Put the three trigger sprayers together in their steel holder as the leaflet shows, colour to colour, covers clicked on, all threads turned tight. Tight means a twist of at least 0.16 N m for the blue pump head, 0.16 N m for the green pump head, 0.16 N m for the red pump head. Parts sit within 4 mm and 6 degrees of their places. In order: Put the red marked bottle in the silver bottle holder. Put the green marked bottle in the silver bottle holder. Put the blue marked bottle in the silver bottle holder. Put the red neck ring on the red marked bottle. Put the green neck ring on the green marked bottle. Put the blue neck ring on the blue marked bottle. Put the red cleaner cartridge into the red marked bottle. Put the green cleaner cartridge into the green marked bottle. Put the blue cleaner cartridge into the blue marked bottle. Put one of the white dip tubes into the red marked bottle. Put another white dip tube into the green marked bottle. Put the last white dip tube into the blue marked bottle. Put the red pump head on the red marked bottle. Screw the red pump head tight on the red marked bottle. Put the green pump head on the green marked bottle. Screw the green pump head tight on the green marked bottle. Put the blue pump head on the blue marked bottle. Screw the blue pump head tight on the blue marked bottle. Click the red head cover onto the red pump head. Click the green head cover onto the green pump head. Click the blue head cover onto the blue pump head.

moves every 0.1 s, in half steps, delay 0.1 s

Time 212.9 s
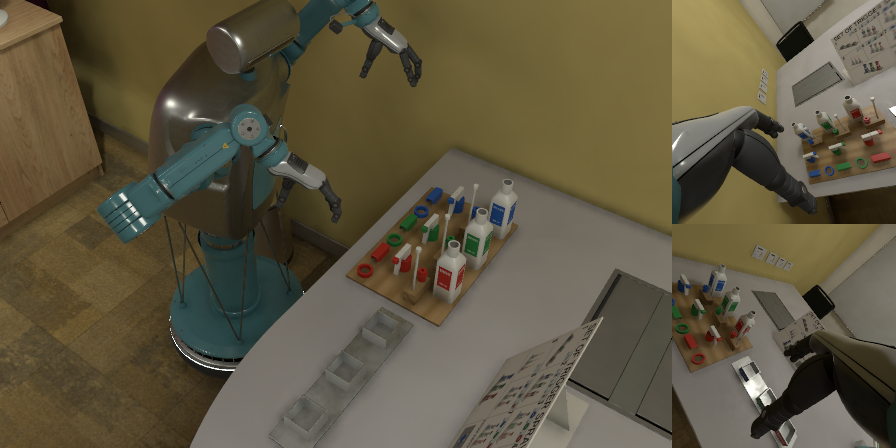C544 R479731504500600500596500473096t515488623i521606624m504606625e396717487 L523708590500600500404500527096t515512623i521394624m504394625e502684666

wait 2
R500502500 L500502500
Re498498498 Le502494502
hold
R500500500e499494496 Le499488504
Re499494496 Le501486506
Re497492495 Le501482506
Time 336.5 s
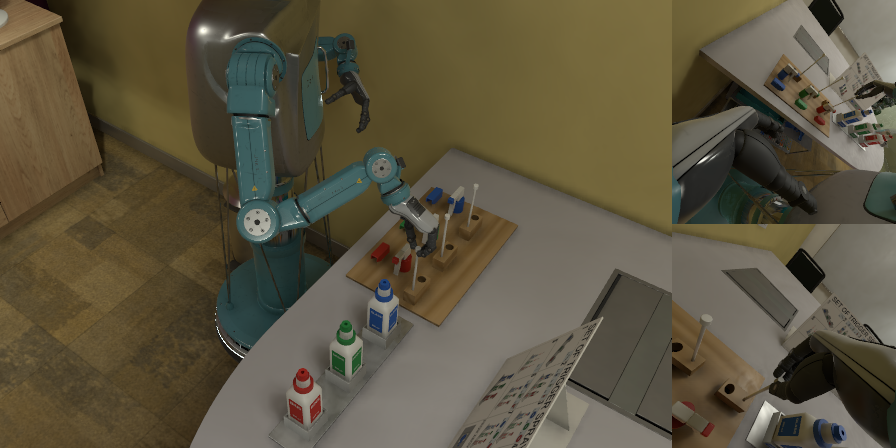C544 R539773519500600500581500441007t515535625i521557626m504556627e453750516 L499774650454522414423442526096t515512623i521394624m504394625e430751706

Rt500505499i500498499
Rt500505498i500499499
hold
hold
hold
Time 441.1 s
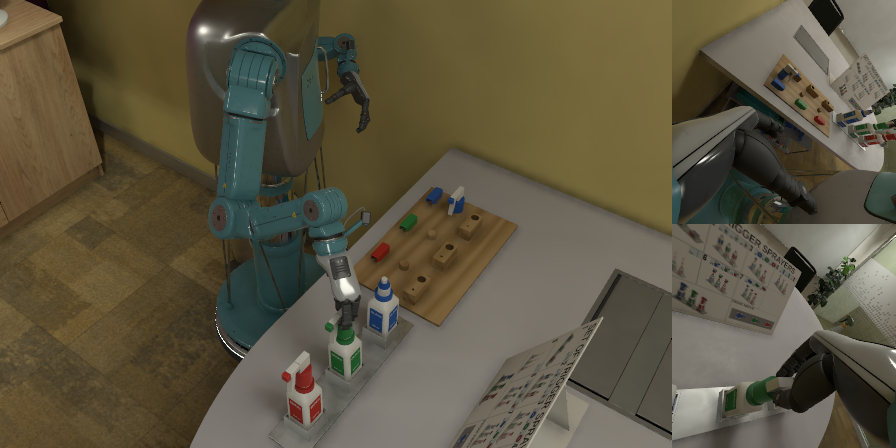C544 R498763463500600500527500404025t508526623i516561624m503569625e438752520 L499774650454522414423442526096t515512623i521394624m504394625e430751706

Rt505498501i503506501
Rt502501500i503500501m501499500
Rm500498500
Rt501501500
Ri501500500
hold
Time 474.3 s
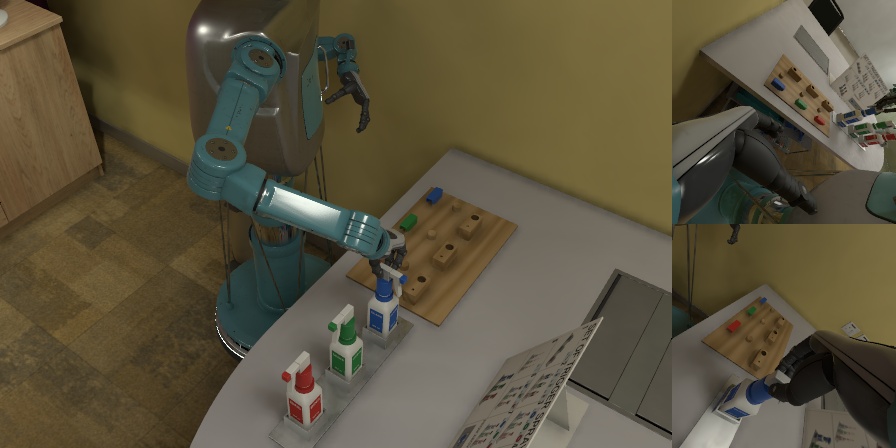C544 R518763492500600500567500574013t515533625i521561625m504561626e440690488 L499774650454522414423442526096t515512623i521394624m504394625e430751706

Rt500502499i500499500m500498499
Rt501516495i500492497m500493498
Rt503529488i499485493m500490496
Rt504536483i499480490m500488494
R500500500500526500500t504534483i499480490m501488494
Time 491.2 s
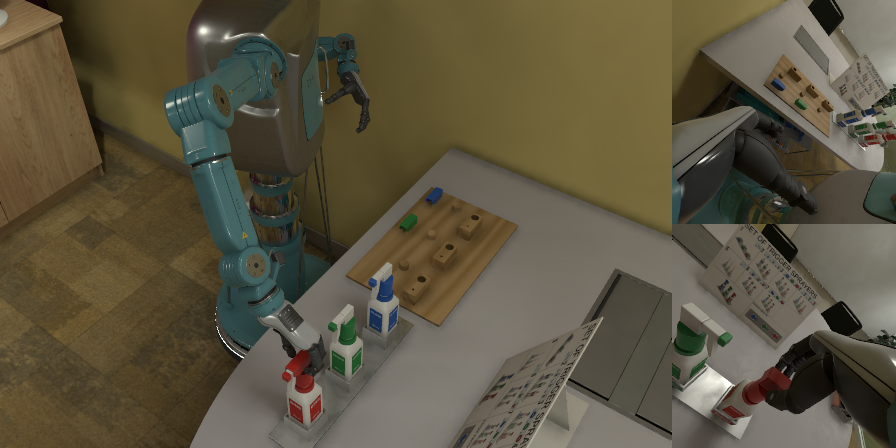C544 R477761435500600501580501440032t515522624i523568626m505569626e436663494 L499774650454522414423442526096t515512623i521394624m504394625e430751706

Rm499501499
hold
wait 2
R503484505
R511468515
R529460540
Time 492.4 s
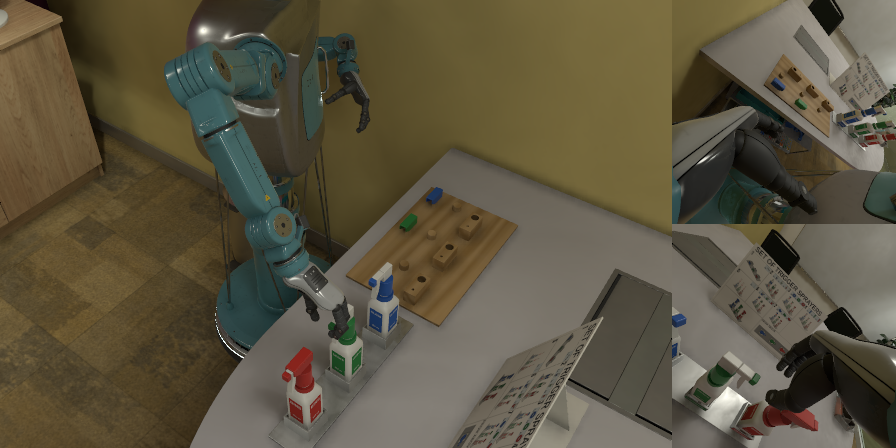C544 R490752452500600501580501439033t515523624i521570626m504571625e437651500 L499774650454522414423442526096t515512623i521394624m504394625e430751706

R564494588e519484506
R559496583
R536498552e507500497
Re487512495
R502500500e475520493
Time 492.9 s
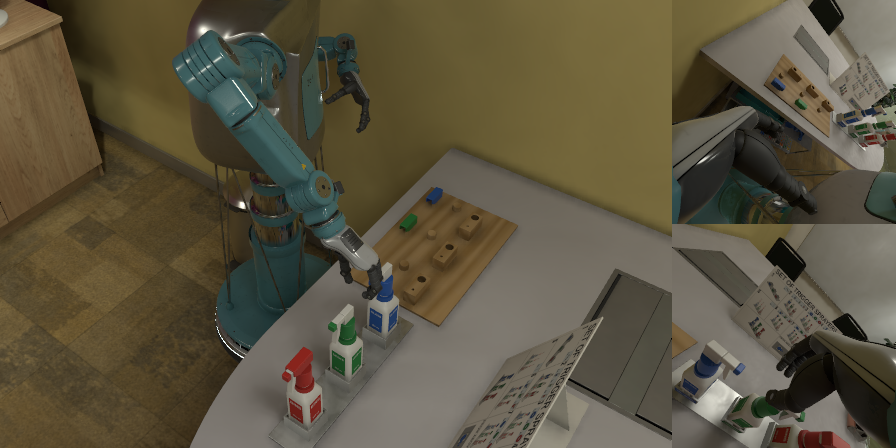C544 R505751472499600501580501439033t515523624i521570626m504571625e440648501 L499774650454522414423442526096t515512623i521394624m504394625e430751706

Re469524492
R508498510t500498500i500501500m500501500e471526490
R530498543e487528485
R554496574t500499500
R564496588500498500500
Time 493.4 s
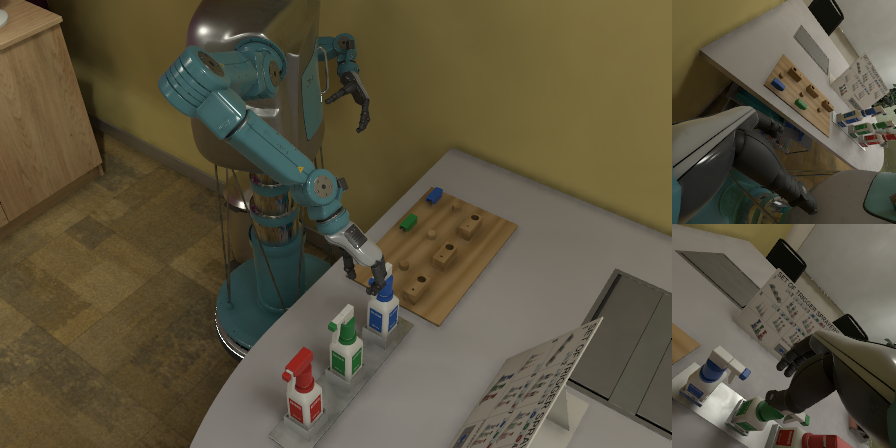C544 R507751476500600501580501440034t515522624i521571626m504571625e434654498 L499774650454522414423442526096t515512623i521394624m504394625e430751706

R561500590
R557506591
R551514592
R540522586
R530526575498500500500
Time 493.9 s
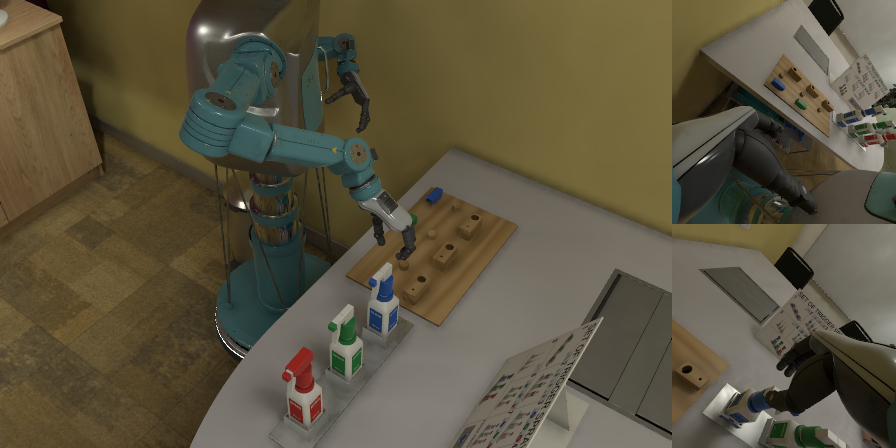C544 R523752501500600501580501440035t515522624i521571626m504572625e441672490 L499774650454522414423442526096t515512623i521394624m504394625e430751706

R524534574
R520544584e539696528
R520552592e554658546
R521554596
R519554596
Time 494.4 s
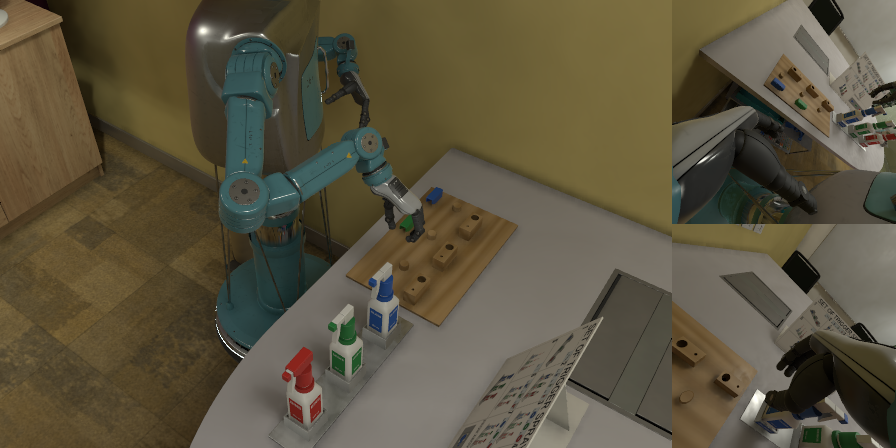C544 R530762522500600500580500440035t515522624i521571626m504572625e451719493 L499774649454522414423442526096t515512623i521394624m504394625e430751706

R517554595
R519554596
R520554594500498500500
R518552593
R516554593e539548569
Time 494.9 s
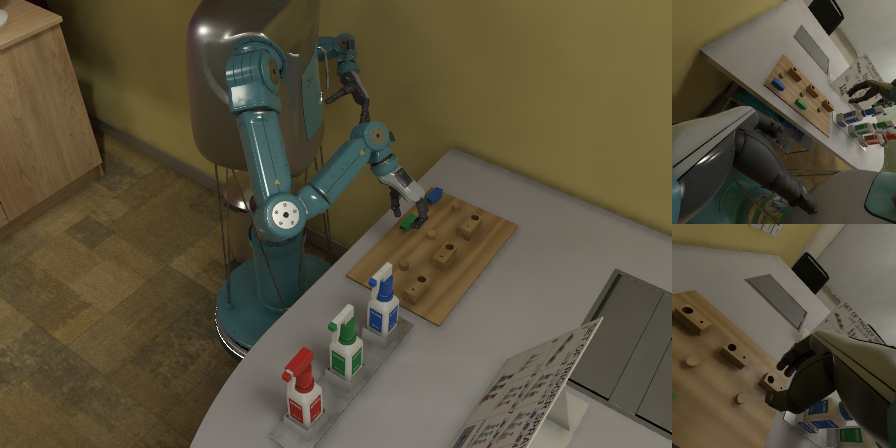C544 R535776547500600500580500440035t515522624i521571626m504572625e465743511 L499774650454522414423442526096t515512623i521394624m504394625e430751706

R518554593
R518554591
R517558587
R516566583
R513568566e513520556
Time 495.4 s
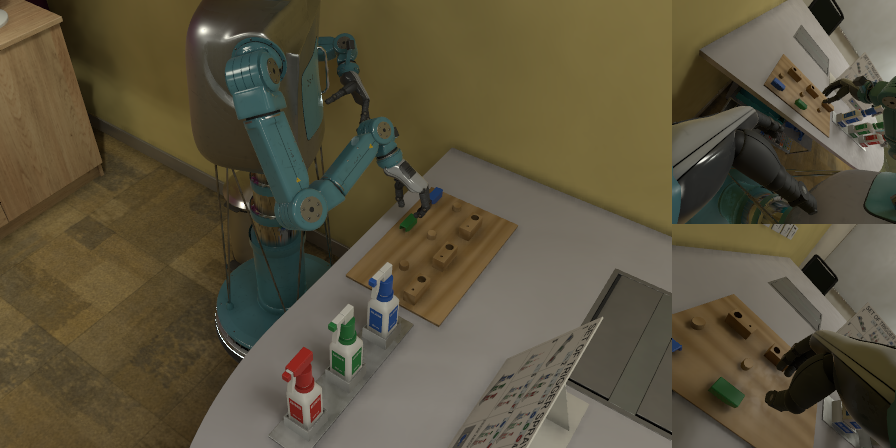C544 R540791572500600500580500441035t515522624i521571626m504572625e474754530 L499774650454522414423442526096t515512623i521394624m504394625e430751706

R508562540e505512534
R504544519
R499524506
R498510502
hold
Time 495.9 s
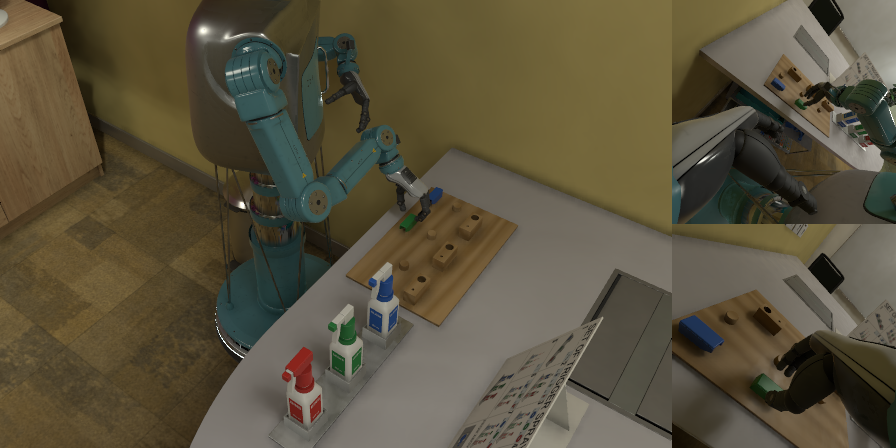C544 R542804582500600500581500441035t515522624i521571626m504572625e475758540 L499774650454522414423442526096t515512623i521394624m504394625e430751706

hold
hold
hold
R500514500
R500528500500502500500
R500536500
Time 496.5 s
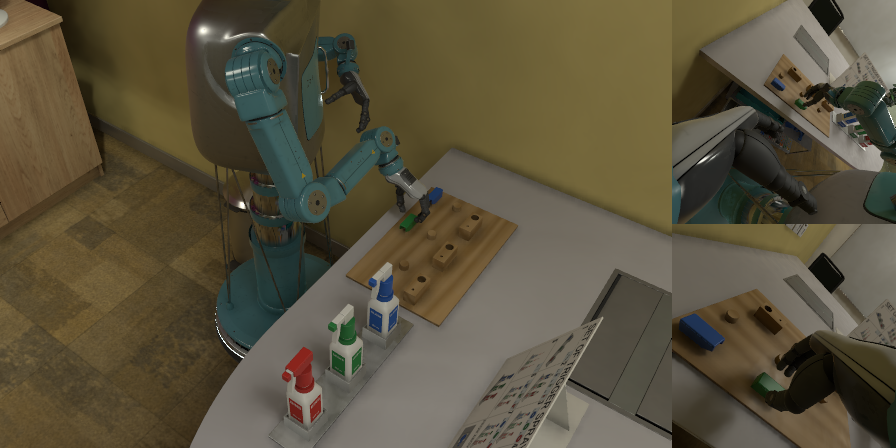C544 R542806582500600500581500441035t515522624i521571626m504572625e475758540 L499774650454522414423442526096t515512623i521394624m504394625e430751706

R502534500
R500520500
R500506500
hold
Rt500503500i500496500m500498500
Rt500505500i500494500m500496500
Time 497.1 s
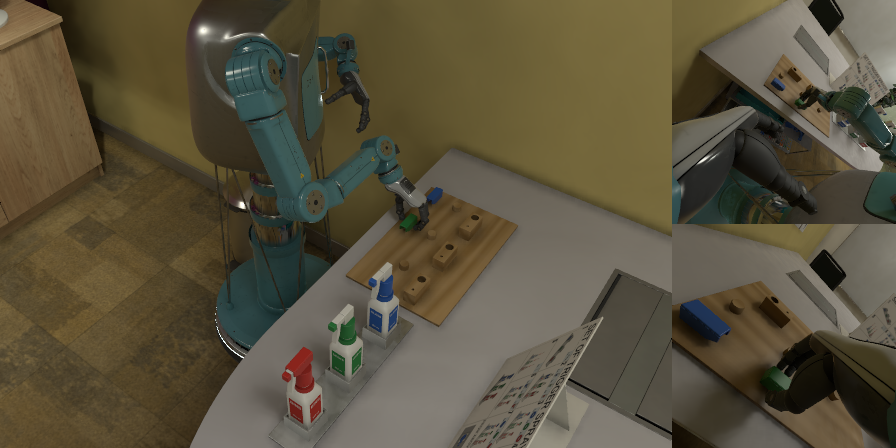C544 R542812582500600500580500440035t515522624i521571626m504572625e474759541 L499774650454522414423442526096t515512623i521394624m504394625e430751706

Rt500505500i500494500m500496500
Rt500504500i500494500m500496500
Rt500504500i500494500m500496500
Rt500504500i500494500m500496500
Rt500499500i500498499m500496500
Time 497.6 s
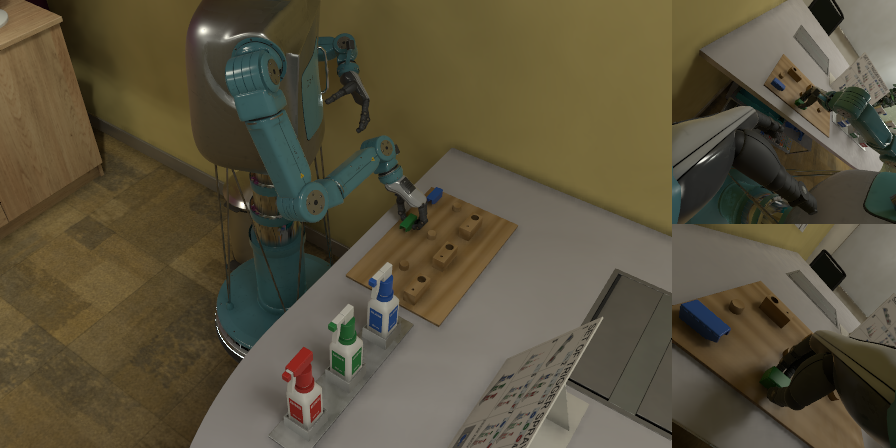C544 R542812582500600500580500440022t515528624i521563626m504566625e474759541 L499774650454522414423442526096t515512623i521394624m504394625e430751706

Rt500499500m500496500
Rm500495500
Rm500498500
Rt500506499i499498500m500501500
Rt500508498i499497499m500501499
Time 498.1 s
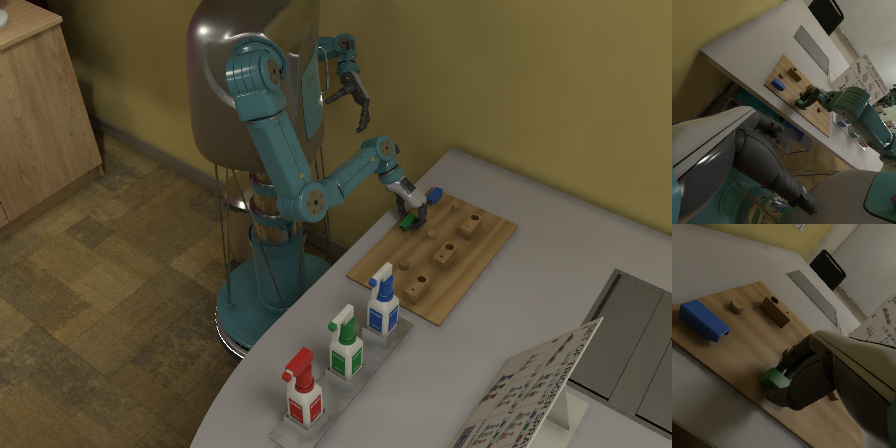C544 R542812582500600500580500440020t515526625i522561625m504561625e474759541 L499774650454522414423442526096t515512623i521394624m504394625e430751706

Rm500499499
Ri500496499m500497499
Rt501505499
hold
hold
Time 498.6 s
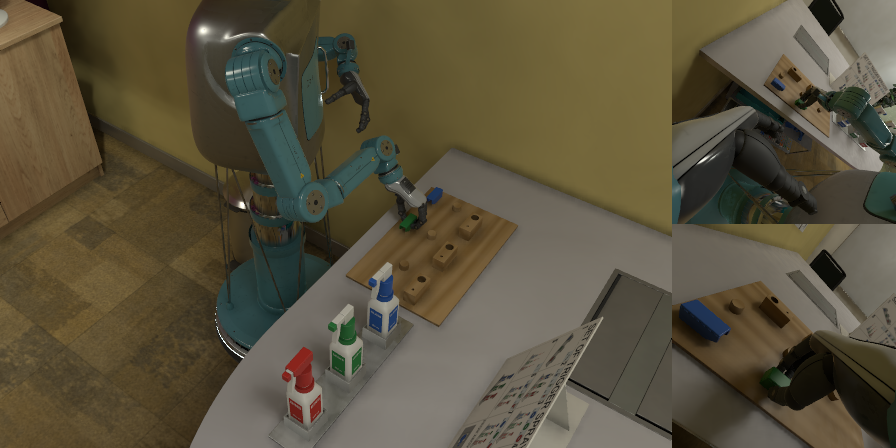C544 R542812582500600500580500440018t515529624i521561625m504562625e474759541 L499774650454522414423442526096t515512623i521394624m504394625e430751706

R500488500
R500474498
R499452494
R497434485e509488477
R490420467e506482460
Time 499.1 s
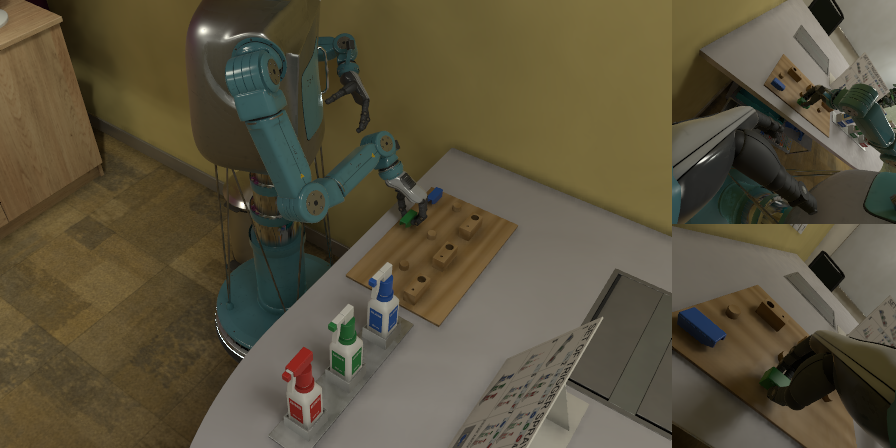C544 R542807581500600500580500440018t515528624i521561625m504562625e474758540 L499774650454522414423442526096t515512623i521394624m504394625e430751706

R486416446e498478449
R482426429e486474436
R480436418
R477442412
R476446407
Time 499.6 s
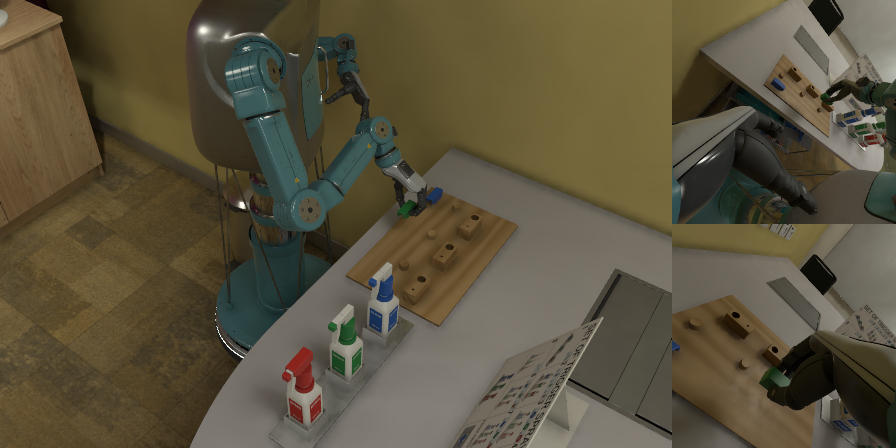C544 R538786567500600500580500440018t515528624i521561625m504562625e472752525 L499774650454522414423442526096t515512623i521394624m504394625e430751706

R476448407
R478446408e461440423
R477446410t499505499e458430424
R477446410
R476448407
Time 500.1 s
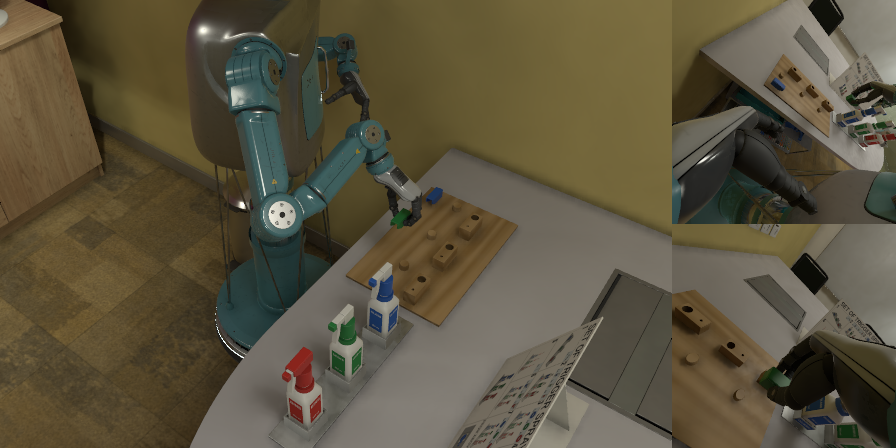C544 R531772542500600500580500440018t515528624i521561625m504562625e461738505 L499774650454522414423442526096t515512623i521394624m504394625e430751706

R476448407
R475448409
R477450412
R482456427
R487464442e490302490
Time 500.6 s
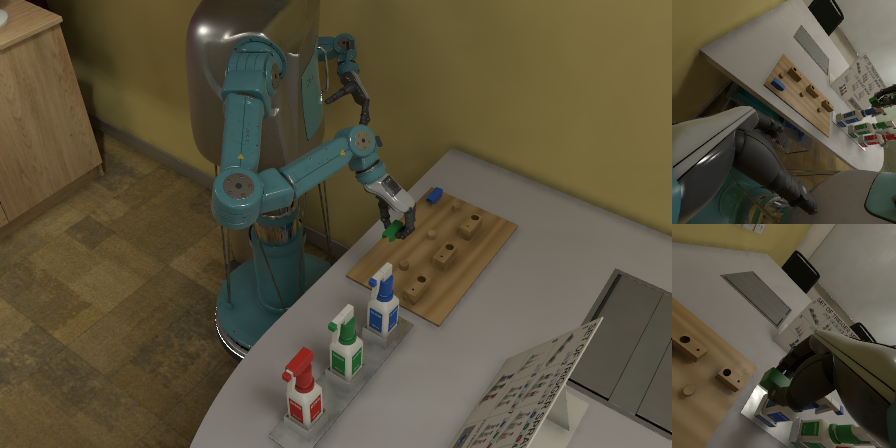C544 R525758518500600500580500440018t514528624i521561625m504562625e445706489 L499774650454522414423442526096t515512623i521394624m504394625e430751706

R486468446e495334513
R481466433e476362526
R470464418500500500500e466378538
R460466406e460396545
R454474405e463418543
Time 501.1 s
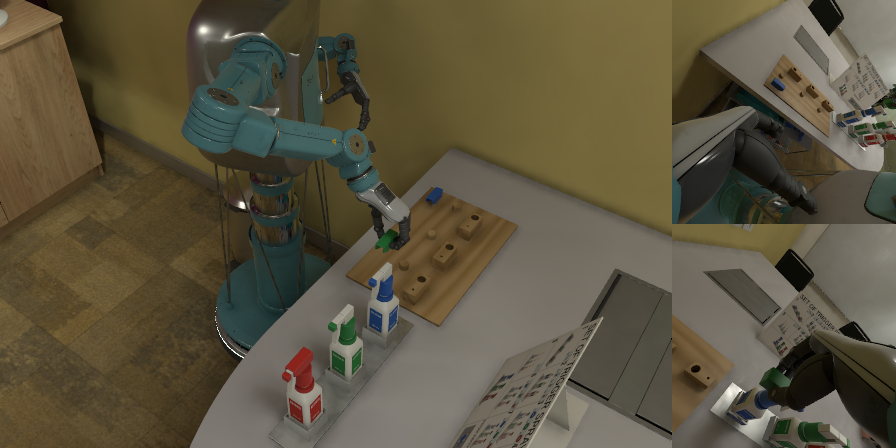C544 R520749500500600500580500440018t514528624i521561625m504562625e441664492 L499774650454522414423442526096t515512623i521394624m504394625e430751706

R450484406e472440539
R445492407
R443502409
R443512411
R452528425
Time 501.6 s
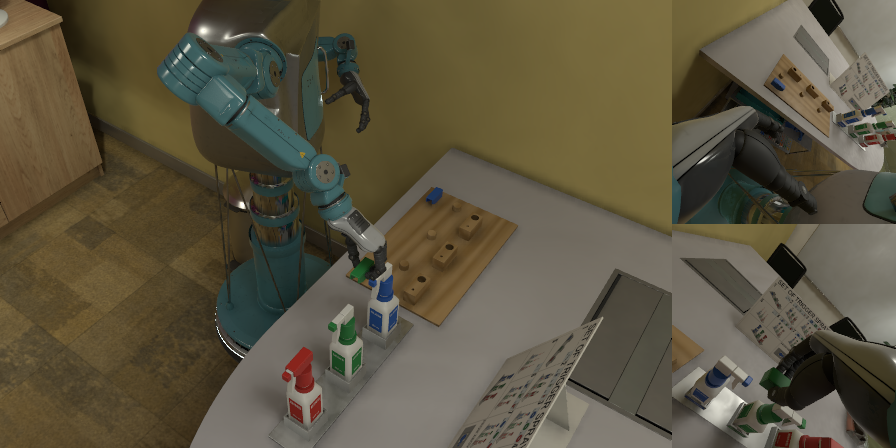C544 R506745475500600500580500440018t514528624i521561625m504562625e434649502 L499774650454522414423442526096t515512623i521394624m504394625e430751706

R468542449
R483540474
R494524491
hold
hold
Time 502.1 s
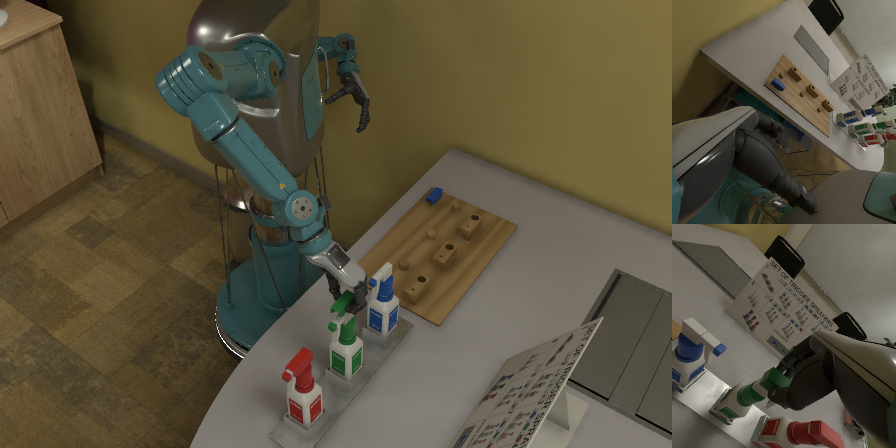C544 R498754463500600500580500440018t514528624i521561625m504562625e433654499 L499774649454522414423442526096t515512623i521394624m504394625e430751706

hold
R500502500
hold
hold
hold
R502502500500504498500
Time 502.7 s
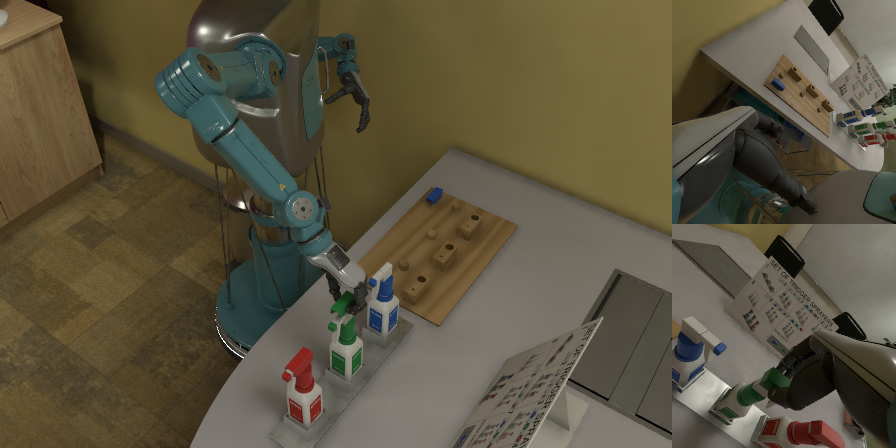C544 R498754463500600500580500440018t514528624i521561625m504562625e433654499 L499774650454522414423442526096t515512623i521394624m504394625e430751706

R502504498501508496500t501506499i500496499
R502506498500508498500
R500506500
R500508502
R500510500
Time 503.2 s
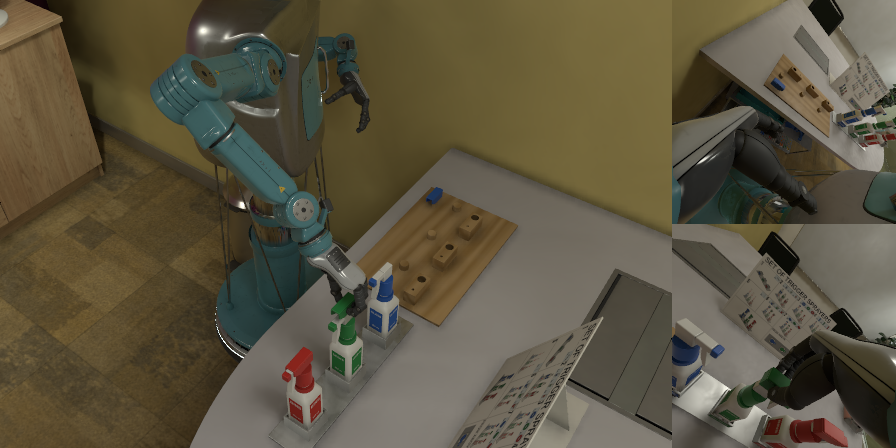C544 R498755463501600500577499437018t515528624i521561625m504562625e430657498 L499774650454522414423442526096t515512623i521394624m504394625e430751706

R500512500
R500514500
R500510500
hold
hold
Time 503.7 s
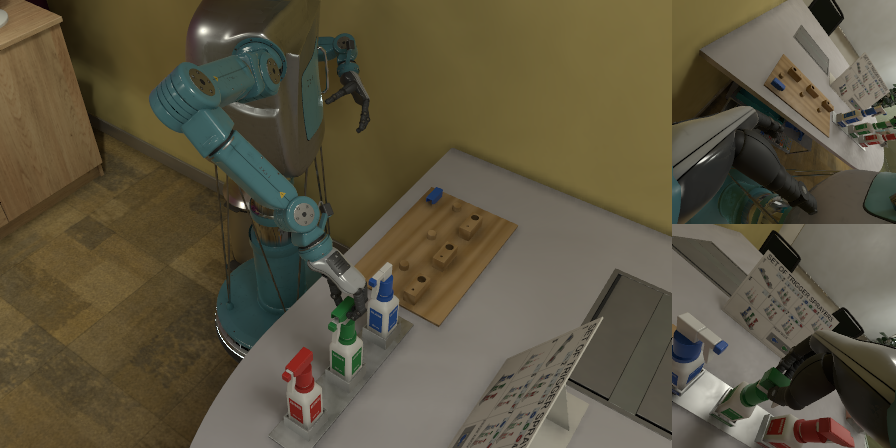C544 R498758463501600500577499437018t515528624i521561625m504562625e430660496 L499774650454522414423442526096t515512623i521394624m504394625e430751706

hold
hold
R500512500t502513497i499492497m500496498
R500524500t503522493i499486494m501493497
R500526500t503529489i499481492m501490496
R500522500t503529489
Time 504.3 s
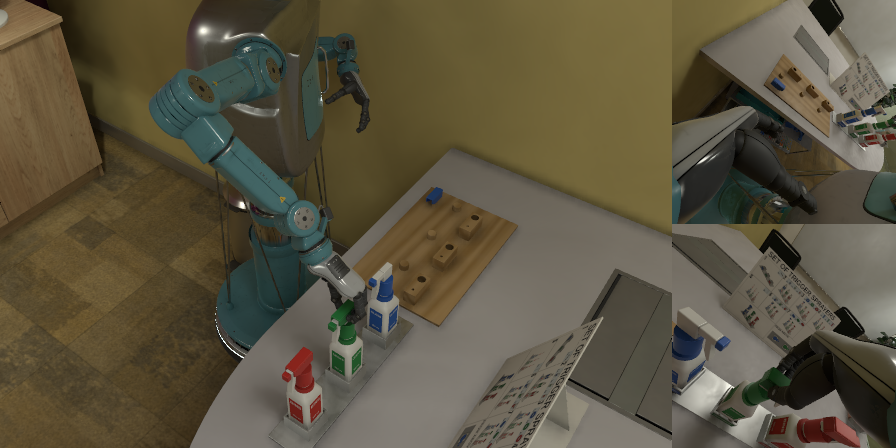C544 R498761463501600500577499437016t515529624i521560625m504561625e429663495 L499774650454522414423442526096t515512623i521394624m504394625e430751706

R500524502
R500530500
R498532500t504529489
R498526502
R498514502
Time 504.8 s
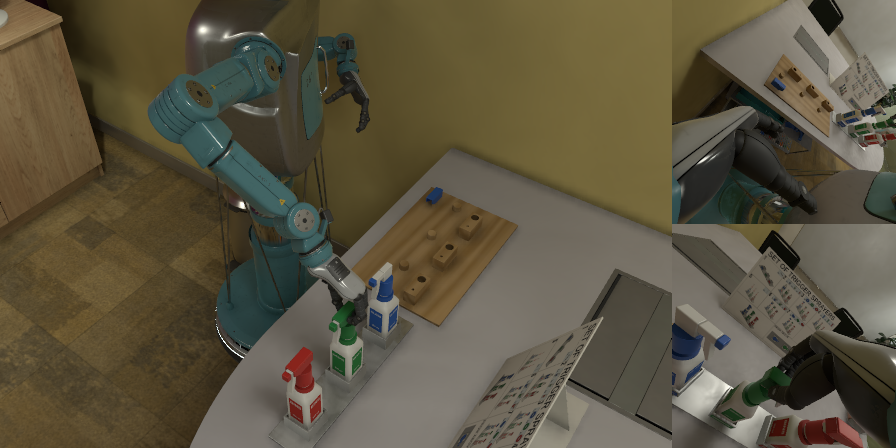C544 R499762463502600499577498437016t515530624i522559625m504561624e429665495 L498774650454522414423442527096t515512623i521394624m504394625e430751706

R498500500
R500496500
R500496500
R500496502
R500496500
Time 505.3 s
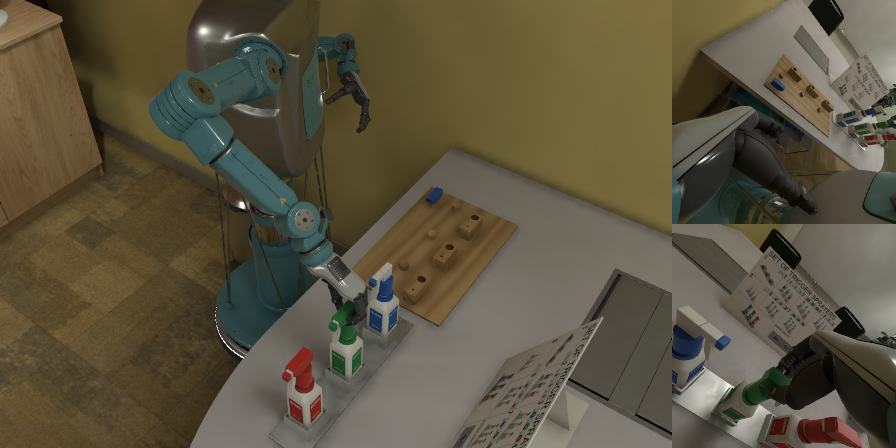C544 R498761463501600500577499437016t515530624i522560625m504561625e429663495 L499774650454522414423442526096t515512623i521394624m504394625e430751706

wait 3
R500500500
R500502500500498500500t502523492i499486495m500493497
Rt501508498i499495499m500498499
Rt500499500i500501500m500501500
Rt500499500m500501500
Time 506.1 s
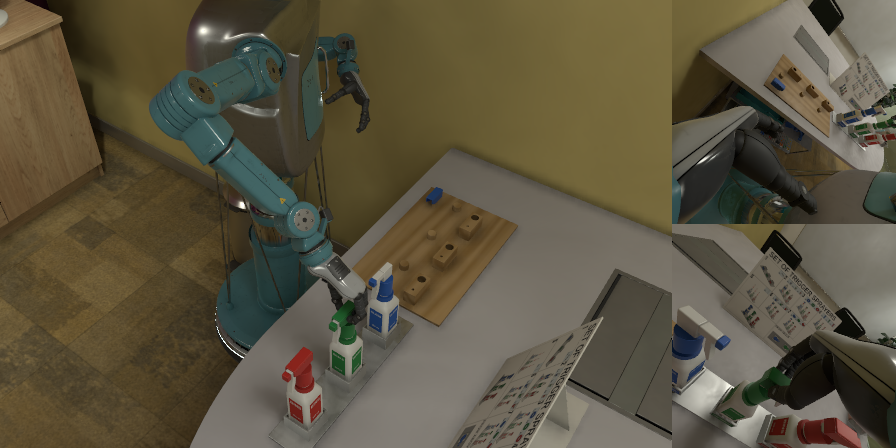C544 R498761463501600500578499437017t515529624i522560625m504562625e429663495 L499774650454522414423442526096t515512623i521394624m504394625e430751706

Rt500499500i500501500m500502500
Rt500498500i500502500m500502500
Rt500495500i500506500m500505500
Ri500508500m500506500
hold
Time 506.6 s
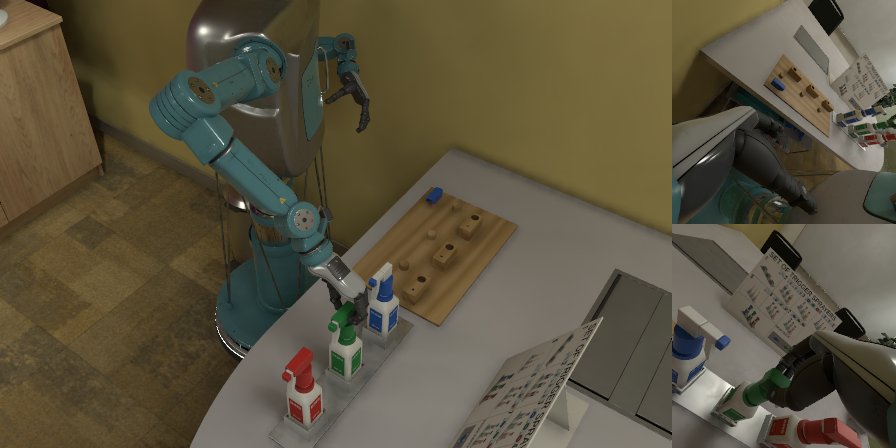C544 R498761463501600500578499437025t515525624i522564625m504565625e429663495 L499774650454522414423442526096t515512623i521394624m504394625e430751706

Rt501500500
Rm500501500
Ri499500500
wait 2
R503484507
R511468516
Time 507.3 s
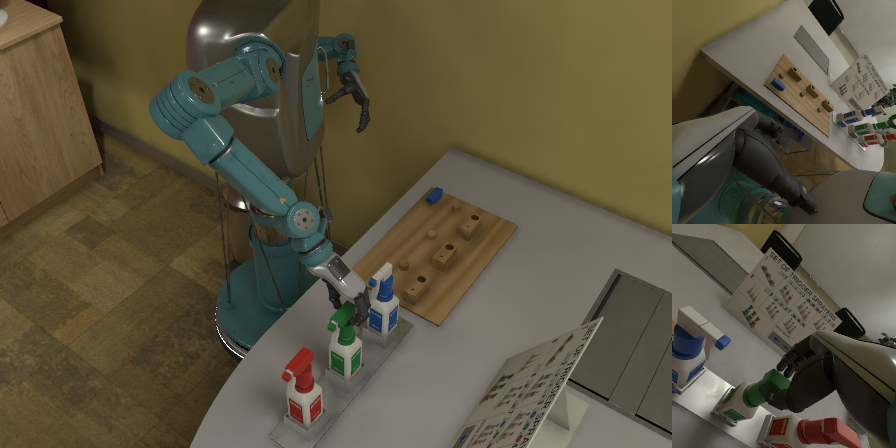C544 R498761463501600500578499437032t515523624i521570625m504570625e429663495 L499774650454522414423442526096t515512623i521394624m504394625e430751706

R528460542
R545464568
R557474583
R561488590
R561494592
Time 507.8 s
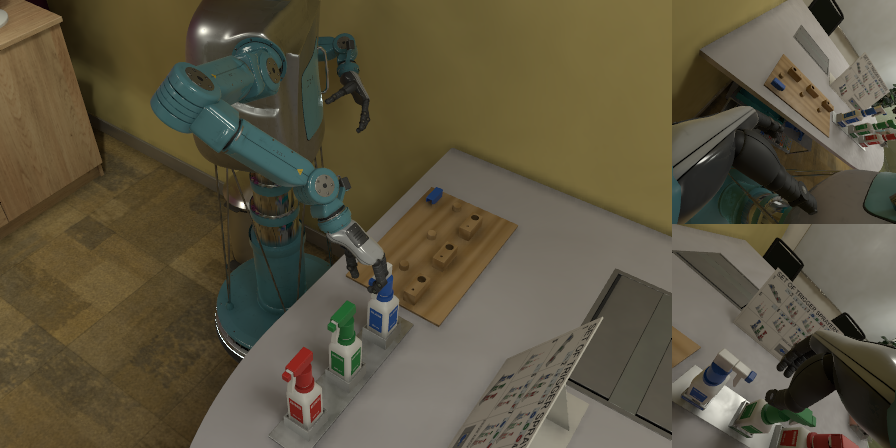C544 R509752479501600500578499437032t515523624i521570625m504570625e430660496 L499774650454522414423442526096t515512623i521394624m504394625e430751706

R561498594500498500500
R558504595
R556510597500498500500t500498500i500502500m500502500
R552518596
R546524595
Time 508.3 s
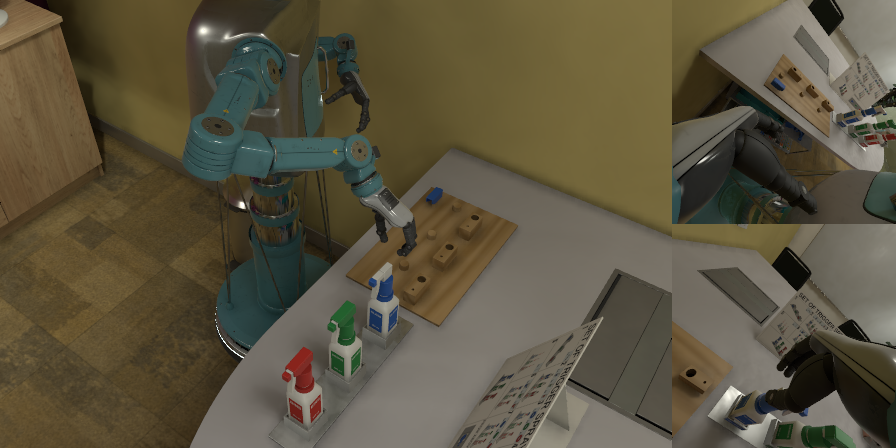C544 R525753504501600500579499438034t515523624i521571625m504571625e439680489 L499774650454522414423442526096t515512623i521394624m504394625e430751706

R540532596
R536538597
R533542599500498500500
R533542600
R533542600
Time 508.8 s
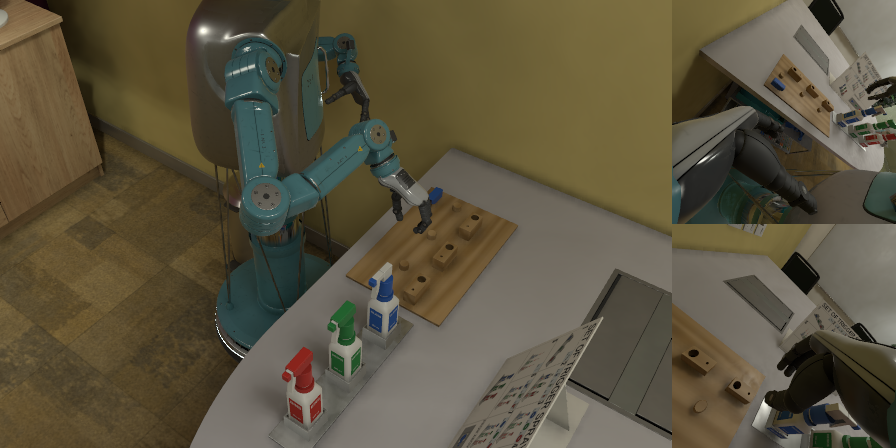C544 R535762530501600500579499439036t515522624i521572625m504572625e459720494 L499774650454522414423442526096t515512623i521394624m504394625e430751706

R533542599
R533542599500498502500e569560573
R533542599e565548574
R535542599e558544577
R534542597e551540580
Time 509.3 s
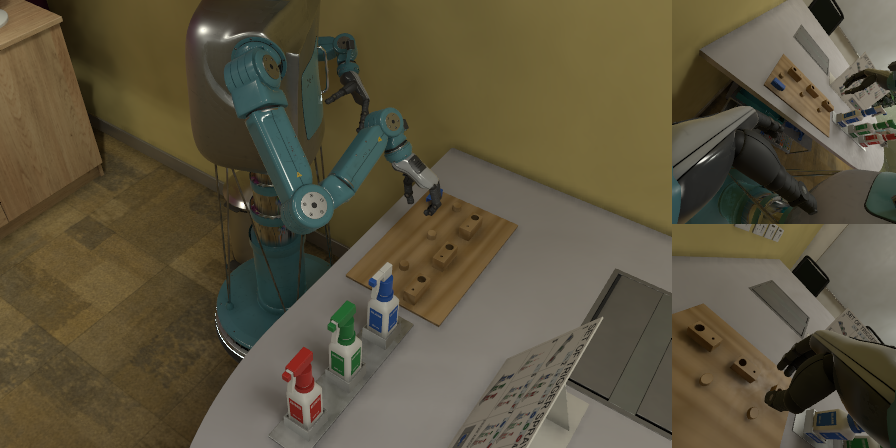C544 R544773556500600500580500439036t515521624i521572625m504572625e478739513 L499774650454522414423442526096t515512623i521394624m504394625e430751706

R534540597500498498500e547534581
R534540597e543526582
R533542599500498500500
R533542599
R534542597
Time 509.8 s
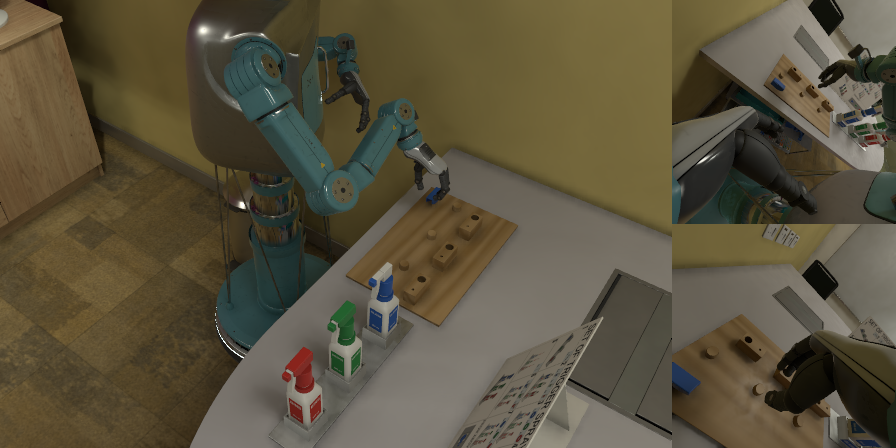C544 R553785582500600500580500440036t515521624i521572625m504572625e491748535 L499774650454522414423442526096t515512623i521394624m504394625e430751706

R532542594
R530550592e523500586
R528556585e518496581
R520560561e508498563
R513556535502498498500e505496538
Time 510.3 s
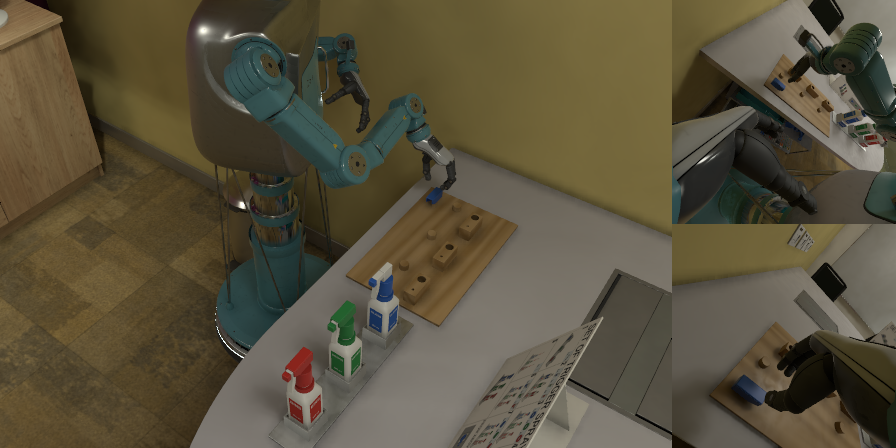C544 R561798606500600499580500440036t515521624i521572625m504572625e498749560 L499774650454522414423442526096t515512623i521394624m504394625e430751706

R505538513e505494513
R502518502e506494499
R500506500e505496497
Re502500498
hold
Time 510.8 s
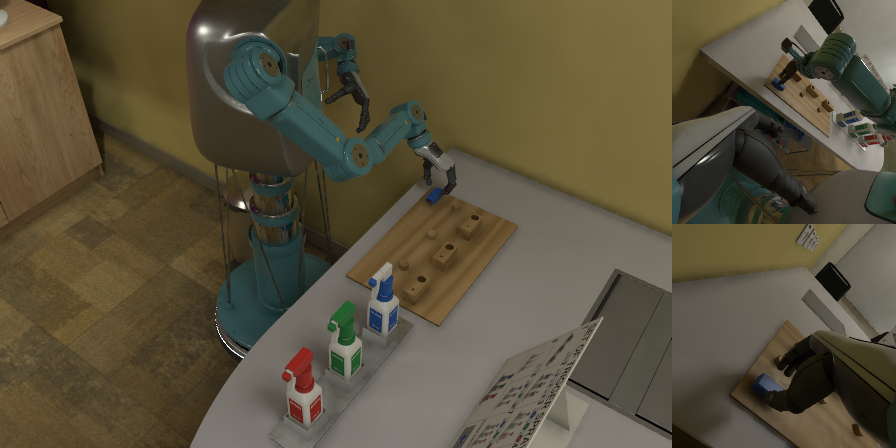C544 R562804609500600500581500441036t515521624i521572625m504572625e499747564 L499774650454522414423442526096t515512623i521394624m504394625e430751706

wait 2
R498516500e506496501
R498530500500502500500e509492504
R500536500e511490506
R500532500e511492506
R500520500
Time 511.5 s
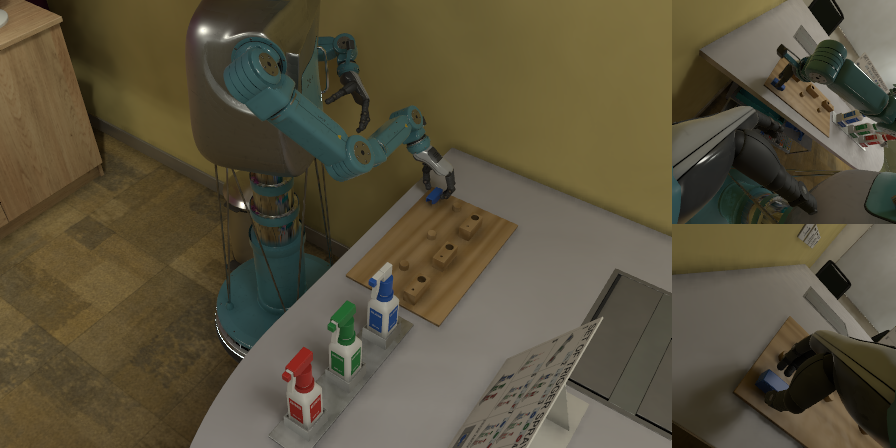C544 R562810609500600500580500440036t515521624i521572625m504572625e501746565 L499774650454522414423442526096t515512623i521394624m504394625e430751706

R502506500500500500500
hold
R500500498t500504500i500497500m500497500
Rt500506500i500495500m500495500
Ri500495500m500495500
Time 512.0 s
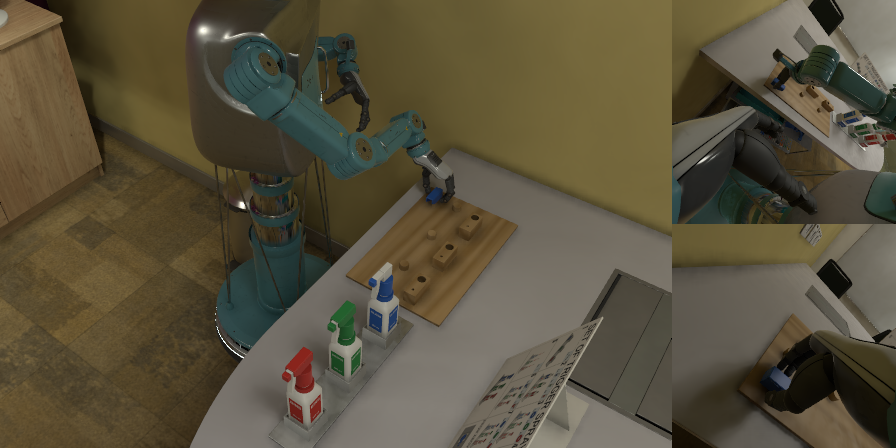C544 R562812609500600500580500440034t515522624i521572625m504571625e501746565 L499774650454522414423442526096t515512623i521394624m504394625e430751706

Rt500505500i500495500m500495500
Rt500504500i500495500m500495500
Rt500504500i500495500m500495500
Rt500504500i500495500m500495500
Rt500502499i500499499m500500499
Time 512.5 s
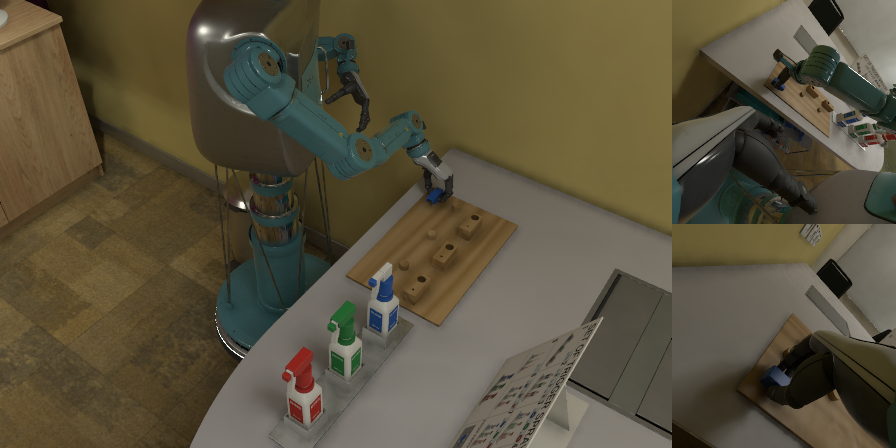C544 R562812609500600500580500440020t516529625i521564626m504564625e501746565 L499774650454522414423442526096t515512623i521394624m504394625e430751706

Rt500506498i500497499m500499499
hold
Ri500496499
Rm500498499
hold
